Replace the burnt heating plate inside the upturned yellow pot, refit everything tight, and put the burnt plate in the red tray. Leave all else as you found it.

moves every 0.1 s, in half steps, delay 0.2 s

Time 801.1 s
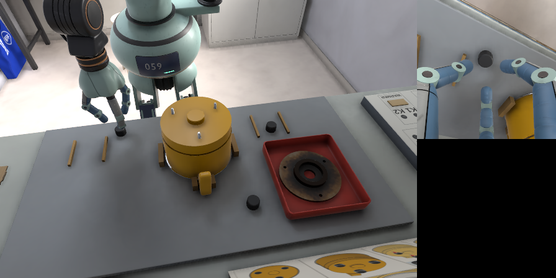C548 R439614372500600500600500507043t500471646i525515647m474515646e446476415

hold
hold
R501508499
R504516499
R503520497
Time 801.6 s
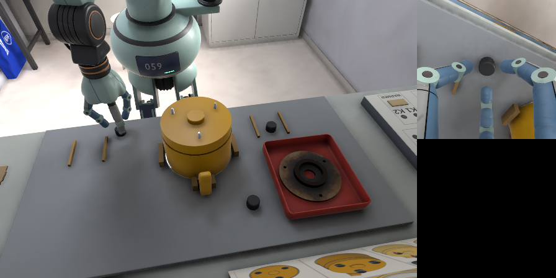C548 R439617372500600500600500506043t500471646i525515647m474515646e446478413

R500520500
R500518500
R500514500
hold
hold
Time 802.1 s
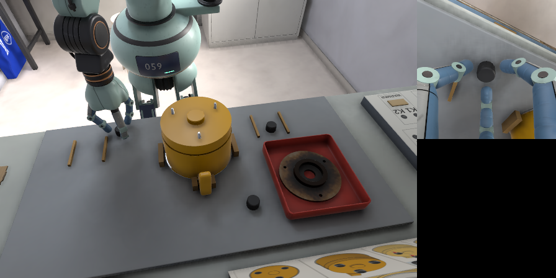C548 R439622372500600500600500506043t500471646i525515647m474515646e446481410

hold
Rt500505500i496498500m503498500
hold
Rt500505500i496498500
Rt500505500i496497500m503498500
Rt500504500i496497500m503498500
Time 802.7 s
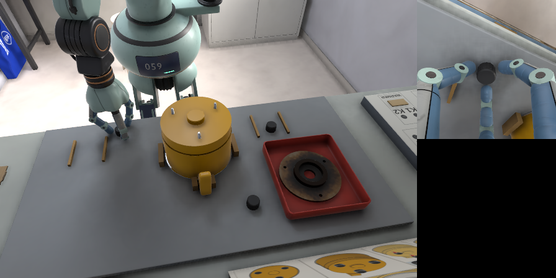C548 R439622372500600500600500506035t500476646i522513647m477513646e446481410

Rt500505500i496497500m503498500
Rt500505500i496498500m503498500
Rt500505500i495498500m503498501
Rt500499500i499500500m503498501
Rt500499500m504498501
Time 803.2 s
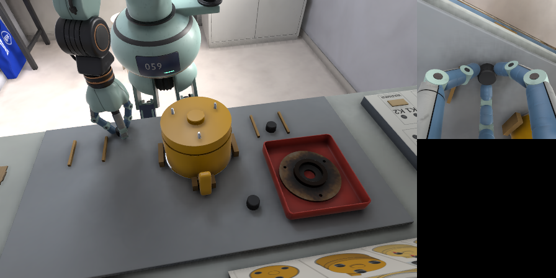C548 R439622372500600500600500506023t500482647i517510647m481511646e446481410

Rm505497500
Rt500505498i494496497m505498497
Rt500508497i490494496m508496495
Rt500509497i489494495m508496495
R500496500t500508497i489494495m509495496
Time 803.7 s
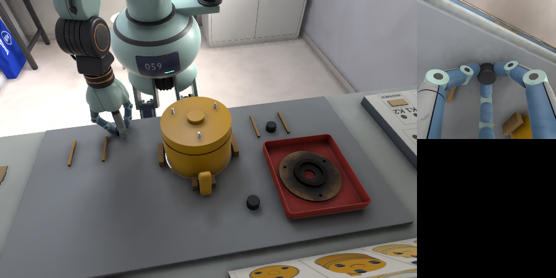C548 R439622372500600500600500506020t500483646i517509647m484509646e446481410

R500490500
R503480500500490500500
R509470497500474500500
R519458494500458500500
R531448490500446500500
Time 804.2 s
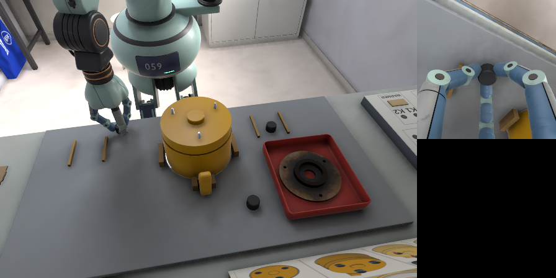C548 R440617372500600500598500519020t500483646i516510647m484509646e446478413

R547440486500438500500t500508496i488493494m509495495
R560436482500436500500t500509496i487493494m511494495
R569434480500434500500t500510496i485492493m512494494
R572438477500434500500t500510495i485491492m513493493
R574442477501436499500i485491492
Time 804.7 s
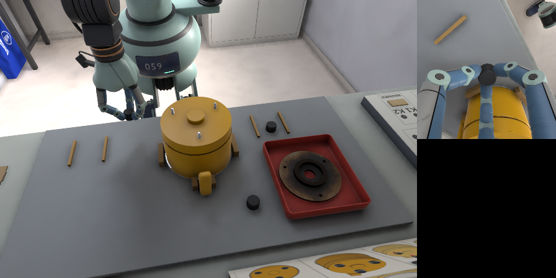C548 R456600367500600499570501572019t500484646i516510647m484509646e453471423

R574446477501436499500
R570454478500436500500
R562464481500436500500
R549480485501442499500
R534494490501452499500
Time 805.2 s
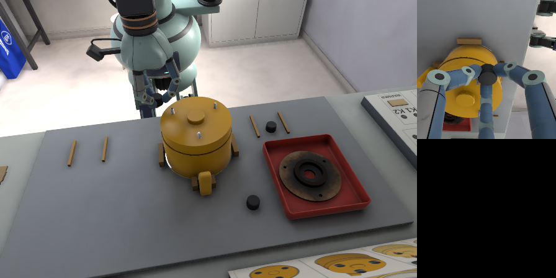C548 R473588362500600500521501598019t500484646i516510647m484509646e459469427

R520502492500468500500m512494494
hold
R500500500499498499500t500508496i487492493m510495495
R500500500t500507497i489494494m508497496
Ri488494494
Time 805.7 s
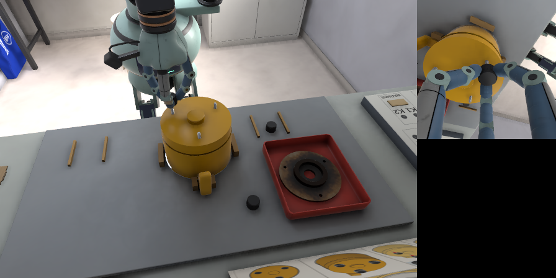C548 R478587360500600500496500600019t500484646i516510647m484509646e460470426

hold
R501502499
R501504499
R500506500
R500506500
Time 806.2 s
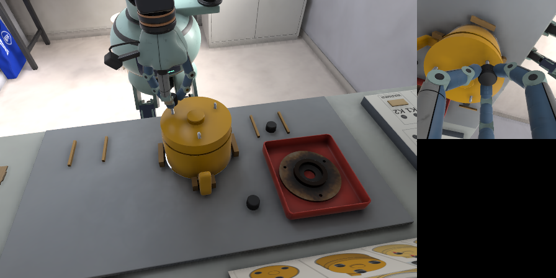C548 R478588360500600500496500600020t500484646i516510646m484509646e460470426

R500508500
R500512500
R500512500
R500510500
R500512500
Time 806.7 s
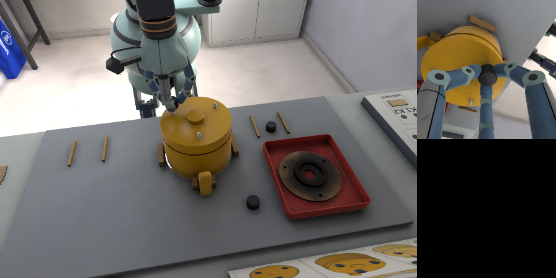C548 R478590360500600500496500600020t500484646i516510646m484509646e461471424

R500512500
R500500500t500508497i488492494m511496496
Ri487491494
hold
Ri486492493
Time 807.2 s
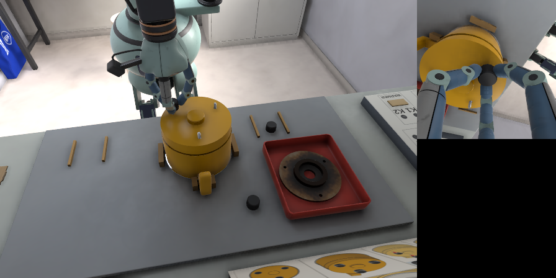C548 R478591360500600500496500600020t500484646i516510646m484509646e461471424

hold
hold
R500494500t500507497i488493494m509497497
R500486500
R500482500m509497496
R500484500
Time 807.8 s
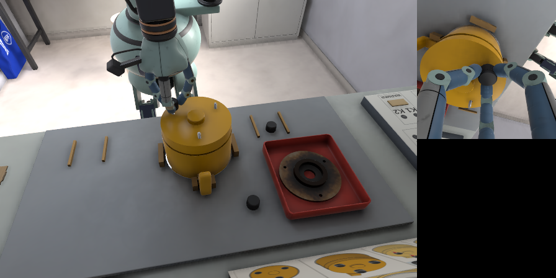C548 R478590360500600500496500600020t500484646i516510647m484510647e461470425

R500490500
R500496500
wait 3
R499502499
R499504499
R499506499
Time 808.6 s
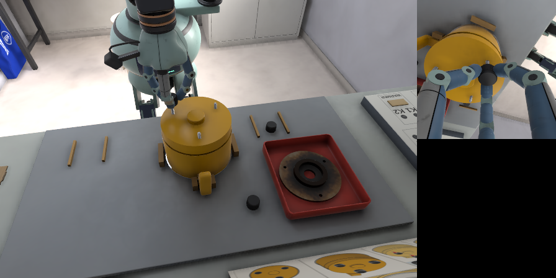C548 R478588360500600500496500600020t500484646i516510647m484510647e460470426

R500506500
R500508500
R500512500
R500512500
R500512500
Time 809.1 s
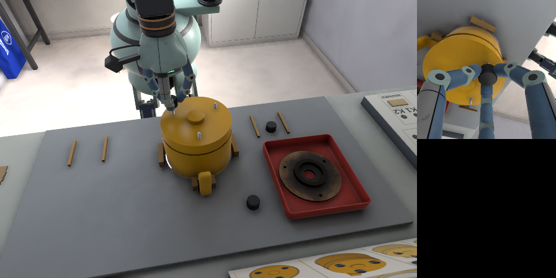C548 R478590360500600500496500600020t500484646i516510647m484510647e461471424

R500512500
R500510500
R500508500
R500506500
hold
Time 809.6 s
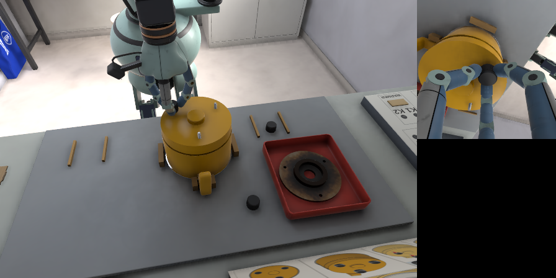C548 R478593360500600500496500600020t500484646i516510647m484510647e461472423

R500502500
R500502500
R500504500
hold
hold
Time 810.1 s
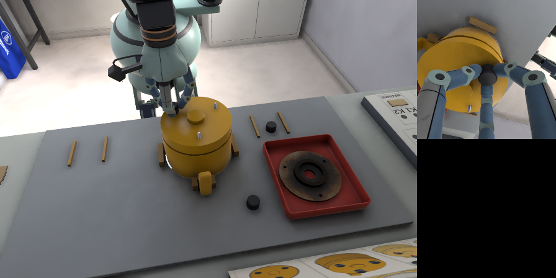C548 R478593360500600500496500600020t500484646i516510647m484510647e461472422

hold
R500502500500518500500
R500502500500538500500
R500500500500564500500
R500500500500590500500t499508496i485493492m509495496
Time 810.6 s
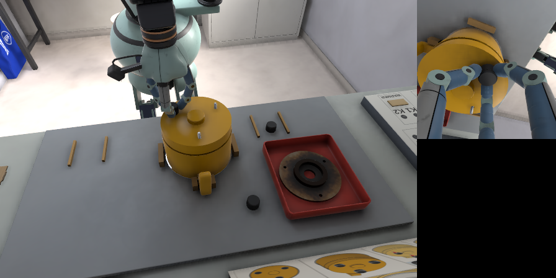C548 R478594360500600500510500599020t500484646i516510647m484510646e461472422

R500500500501606499500t499509495i484493491m510495495
R501500499501614499500t499511495i482492491m511494495
R501500499500616500500t499511495i483492491
R501500499500618500500t499510495
R501500499500616500500t499511495
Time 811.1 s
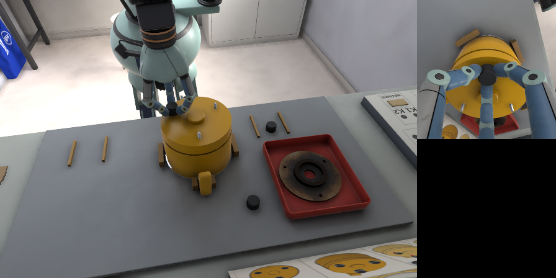C548 R478594360500600500589500546019t500484646i516510646m485509646e461472422

R501500499500616500500
R503500497499618499500
R503500497499618499500
R503500497500616497500
R503500497501616499500
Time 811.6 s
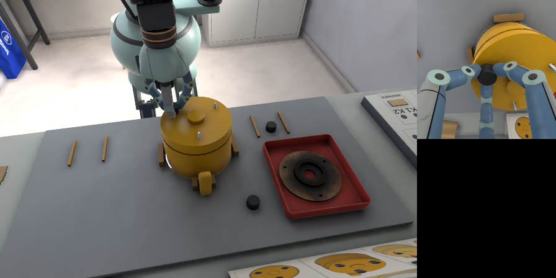C548 R478594360500600500573500432019t500483646i516509646m485509646e461472422

R503500497500616500500
R503500497499616499500
R502500496499616499500
R502500496500616500500
R502500496500618500500
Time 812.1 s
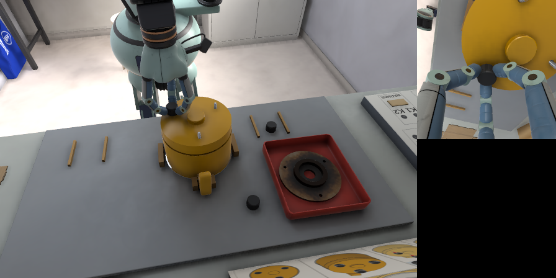C548 R478594361500600501472500404019t500483646i515509646m484508646e461472422

R502500496499618499500
R502500496499616499500
R499500496499616499500
R499500496499616499500
R500500497499616499500t499511495m513496495
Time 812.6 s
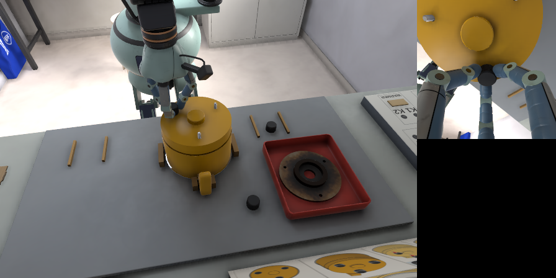C548 R478594360500600500401500484019t500484646i515510646m483508646e461472422

R500500497500618500500
R500500497500614500500
R499500499500610500500
R499500499500596500500
R500500500500560500500
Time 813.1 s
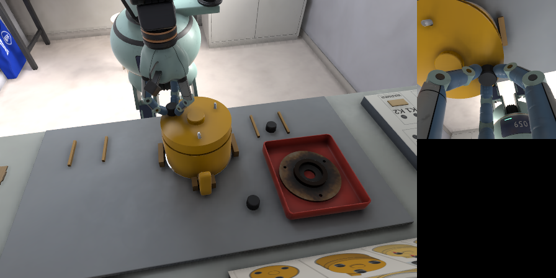C548 R478594360500600500438500579019t500484646i515510646m484509647e461472422

R500500500
Rt499508496i486492492m511496495
Rt499507497i488493494m509496496
Rt499505498i491495496m507497497
Rt500502499i497498498m502499499
R500500500500498500500t500499500i501500500m499501500
R500500500500494500500t500497500i502501500m497502500
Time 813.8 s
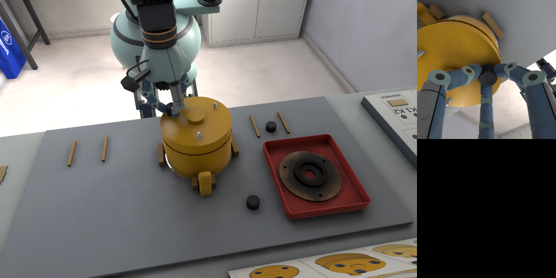C548 R478594360500600500452500588021t500483646i516511647m483510647e461472422

R500500500500484500500t500496500i503502500m496502500
R500500500500454500500m497502500
R500500500500422500500t500497500
R500498500500404500500t500498500i501500500
R500498500500394500500t500498500i501499500
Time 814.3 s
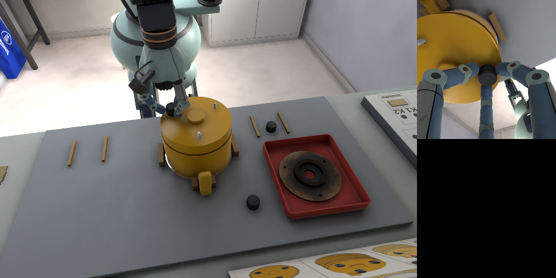C548 R478594360500600500419500559030t500478646i519513647m479512647e461472422

R500500500499392501500
R500500500499390501500
R500498500500390500500
R500498500500390500500
R500500500500392500500
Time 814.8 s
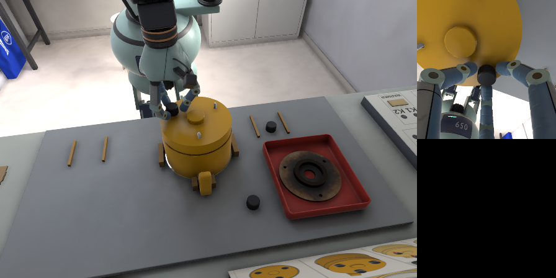C548 R478593360500600500409500460031t500477646i520512647m479512647e461472422

R500500500500392500500
R499500499500392500500
R500500500500390500500
R500500500499390501500
R500500500499392501500
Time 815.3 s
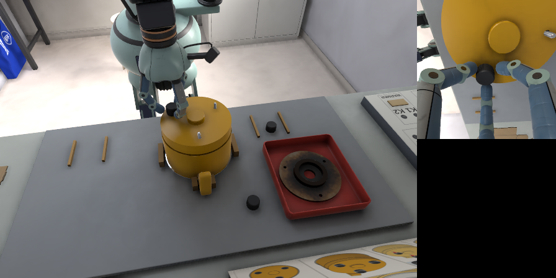C548 R478594360500600500489500401031t500477646i520512647m479512647e461472422

R500500500500392500500
R500500500501390501500
R500500500500390503500
R500500500499390501500
R500500500500390500500
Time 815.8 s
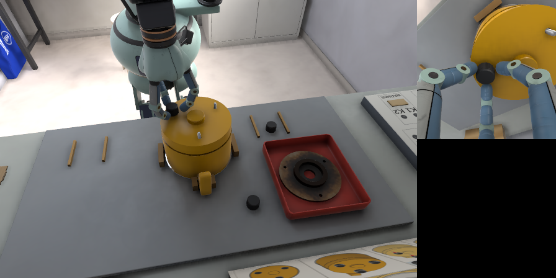C548 R478593360500600500573500432031t500477646i520512647m479512647e461472422

R500500500500390500500
R500500500500392500500
R500500500499390501500
R500500500499390501500
R500500500500392500500
